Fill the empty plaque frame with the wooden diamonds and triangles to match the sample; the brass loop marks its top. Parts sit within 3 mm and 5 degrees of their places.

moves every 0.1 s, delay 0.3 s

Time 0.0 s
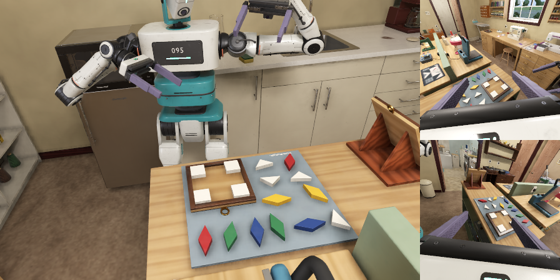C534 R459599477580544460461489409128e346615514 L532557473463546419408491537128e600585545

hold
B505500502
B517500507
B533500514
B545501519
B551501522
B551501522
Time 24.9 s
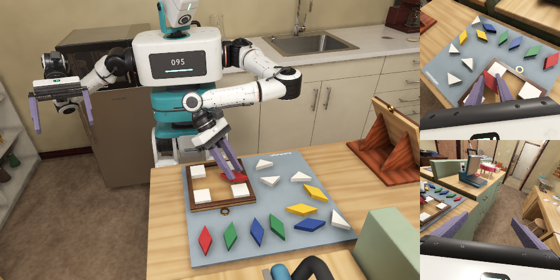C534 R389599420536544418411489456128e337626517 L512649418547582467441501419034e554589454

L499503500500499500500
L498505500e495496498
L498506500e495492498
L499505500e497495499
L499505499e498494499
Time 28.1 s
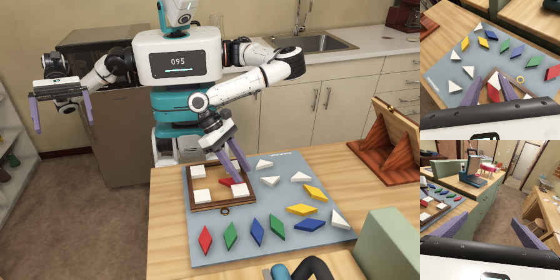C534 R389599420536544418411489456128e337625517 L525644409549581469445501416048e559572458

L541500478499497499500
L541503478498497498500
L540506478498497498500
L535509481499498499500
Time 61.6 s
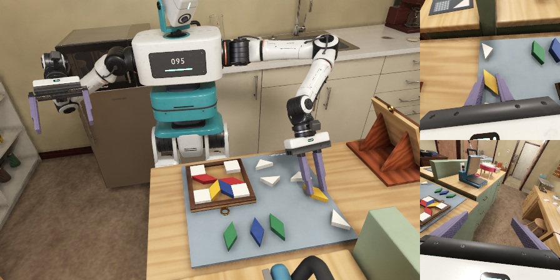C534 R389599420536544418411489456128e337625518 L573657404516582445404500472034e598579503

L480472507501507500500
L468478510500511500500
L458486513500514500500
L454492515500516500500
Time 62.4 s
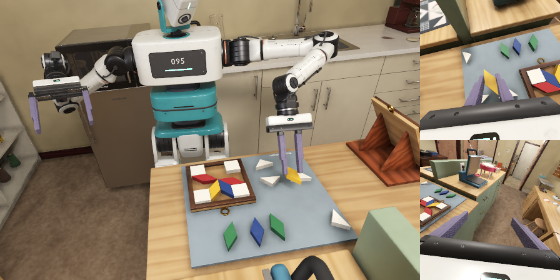C534 R389599420536544418411489456128e337625518 L549642412500582442400500501034e599577506

L453500516500517501500
L453501517500516501500
L453502517501516500500e493492481
L454504517501516500500e490491478
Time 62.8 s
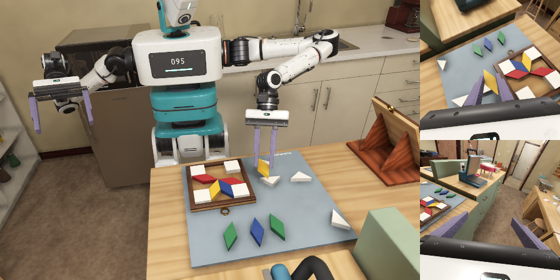C534 R389599420536544418411489456128e337625517 L528641419486582444403500526034e597575502

L455506518500516501500e488493478
L460509517500514501500
L468510514500511500500
L480511509500507500500
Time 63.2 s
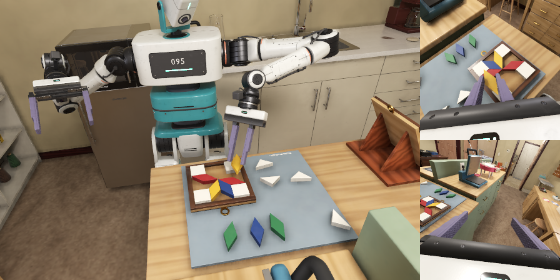C534 R389599420535544418411489456128e337625517 L505644428471582450414500551034e592571492

L491511505500504501500
L497508502
hold
L500501499
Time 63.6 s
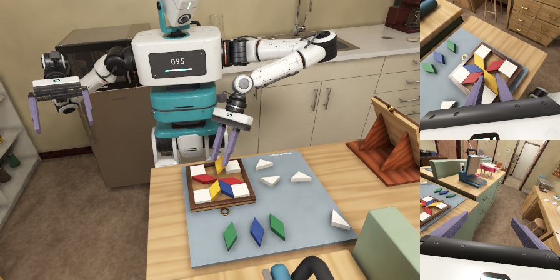C534 R389599420536544418411489456128e337625517 L497648432466582453419500559034e589572486

hold
hold
hold
L501503500
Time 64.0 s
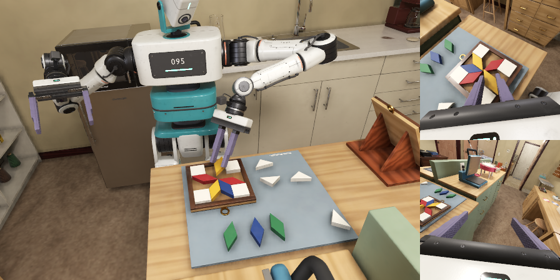C534 R389599420536544418411489456128e337625517 L497649432466582453419500559034e589573485

L501505500500499500500
L500506500
L500506500
L501504499
L502502497
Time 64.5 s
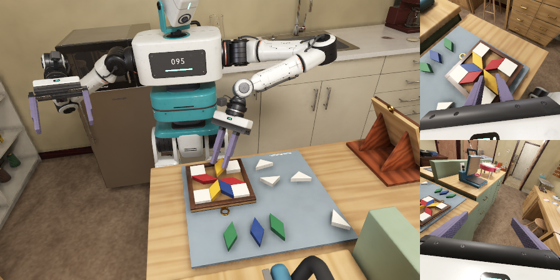C534 R389599420536544418411489456128e337625517 L498651432466582453419500558034e589574485

L503501497
L502502498
L501504499
L500506500
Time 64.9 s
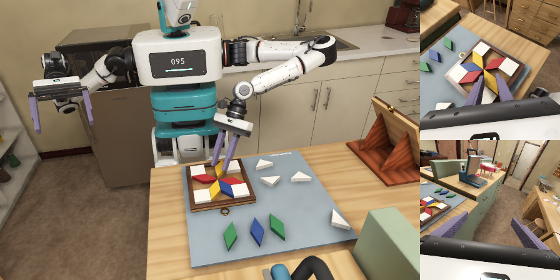C534 R389599420536544418411489456128e337625517 L498652431466582453419500558034e589575485

L500505500
L500504500
hold
hold
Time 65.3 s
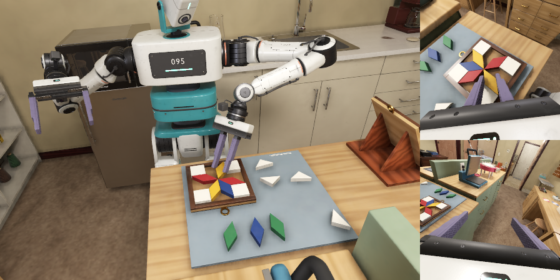C534 R389599420536544418411489456128e337625517 L499654430466582453419500558034e589576485

L500501500500500500514
L500501500500500500506
hold
hold
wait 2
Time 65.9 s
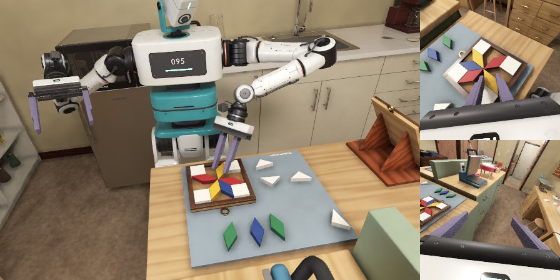C534 R389599420536544418411489456128e337625517 L499655430466582453419500558047e589576485

hold
hold
L500491500e499491501
L501483497500499500508
L508481488500497500500
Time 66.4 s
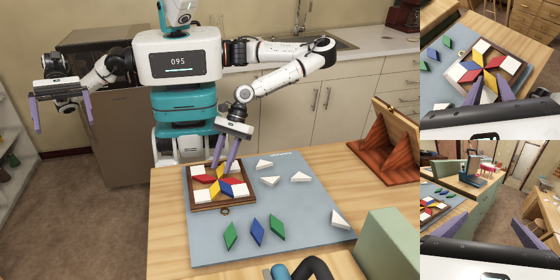C534 R389599420536544418411489456128e337625517 L499655430466582453419500558040e589577484

L517482476500494500500
L522485467499492500500
L525489463499490500500
L527493461499490501500e499497500
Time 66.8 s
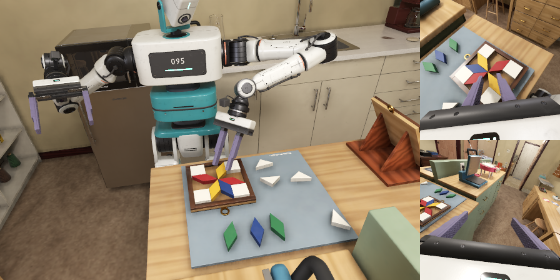C534 R390599420536544418411489456128e337625518 L503646423469581451415500553048e590572487

L527495461499490501500e497496497
L527497461499489500500e495497493
L527499461499489500500
L527501461499490500500
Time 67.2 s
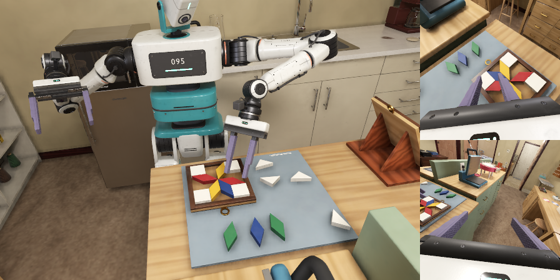C534 R389599420536544418411489456128e337625517 L514643408476581446409499541048e589571487

L527501461498490500500
L527503461498489500500
L526505462498490500500e489500485
L523509467499491500500
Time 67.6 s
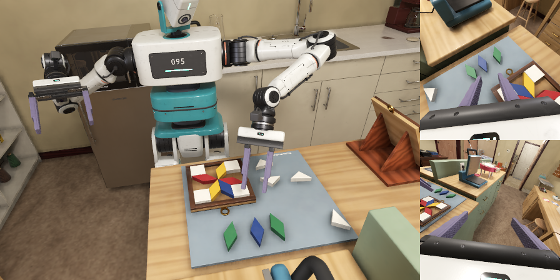C534 R389599420535544418411489456128e337625517 L526643390484580442403500525048e586571482

L519510473499493500500
L511512484499496500500
L504511494499498499500
L501507499
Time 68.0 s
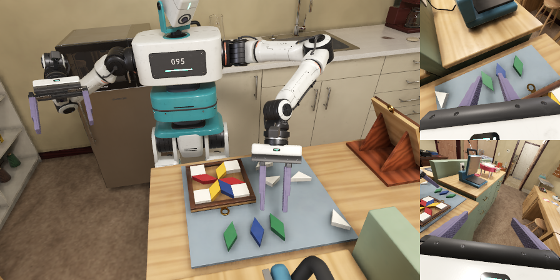C534 R389599420535544418411489456128e337625517 L536648374492579440401499512048e582573476

L500503500
L500501500
hold
hold
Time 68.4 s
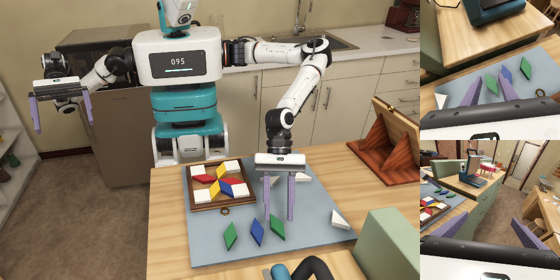C534 R389599420536544418411489456128e337625517 L537650373494579439401500511048e581574474

L500507500
L501513499500499500500
L501513499
L500510500
L500507500
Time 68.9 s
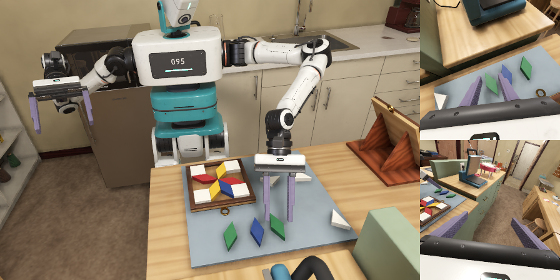C534 R389599421536544418411489456128e337625517 L537653373494579439401500510048e581576474

L500505500
hold
hold
L500500500500500500482
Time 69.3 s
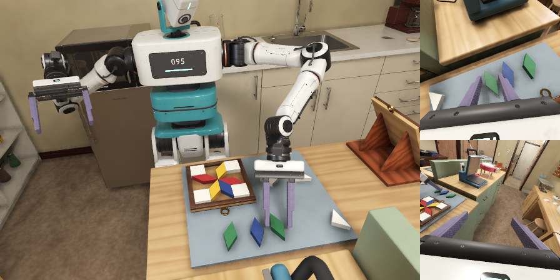C534 R389599420536544418411489456128e337625517 L537657373494579439400500510048e580577473

hold
hold
hold
L500500500
hold
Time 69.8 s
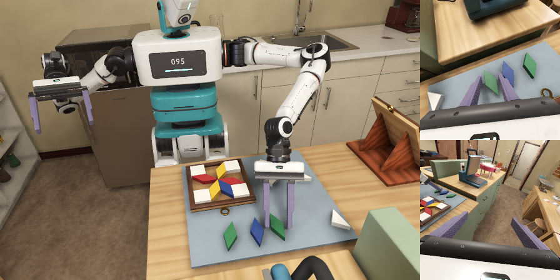C534 R389599420536544418411489456128e337625517 L537657373494579439400500510034e580577473

L500500500500500500494
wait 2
L500491500
L499482501
L494475507
L489472514e504484508
L481477524500499500500
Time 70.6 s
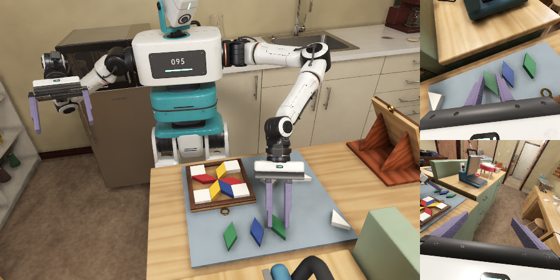C534 R389599420536544418411489456128e337625517 L537654373494579439400500510034e581576474

L473485533
L470491536500499500500
L470494537
L470497538501499500500e496493498
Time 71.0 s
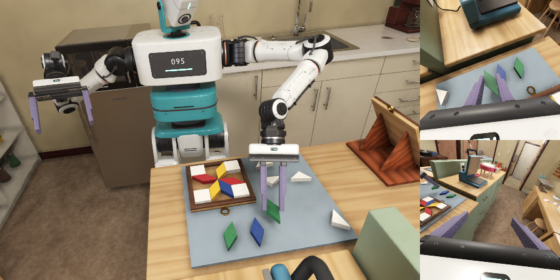C534 R389599420536544418411489456128e337625518 L529643384495578438400500509034e583570477

L469498538e494493495
L469500538e491494492
L470501538501499500500e489493489
L471501538e485495486
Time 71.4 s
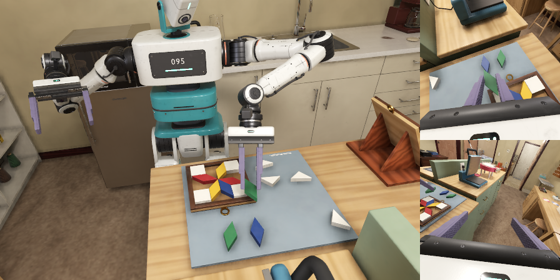C534 R390599420536544418411489456128e337625517 L517641399496579438400500507034e582568477

L470503538500499500500e482497482
L471505539e477498479
L473506539e473498478
L477509534501499500500e472501478
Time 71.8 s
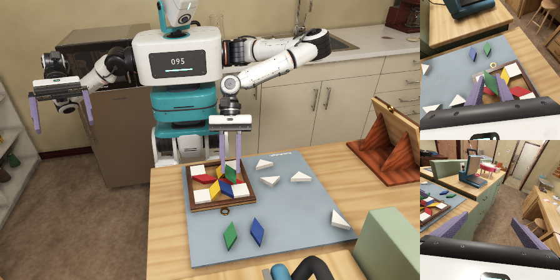C534 R389599420536544418411489456128e337625517 L502642418496579438400500506034e575566471

L482511528e474505481
L489512518e482507487
L495511508
L499507503
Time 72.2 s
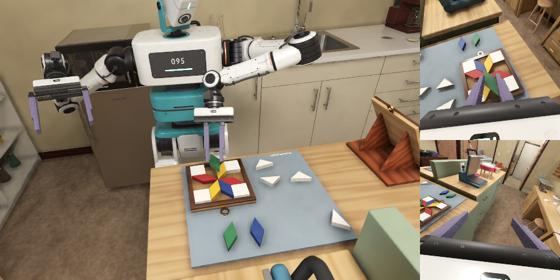C534 R389599420536544418411489456128e337625517 L492645434497579439400500505034e563566461

L500504500
hold
hold
hold
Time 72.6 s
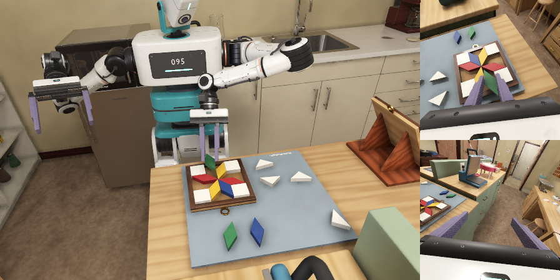C534 R389599420536544418411489456128e337625517 L491649436497579439400500505034e561569459

L498496501
L497493502
L498498501
L499504500
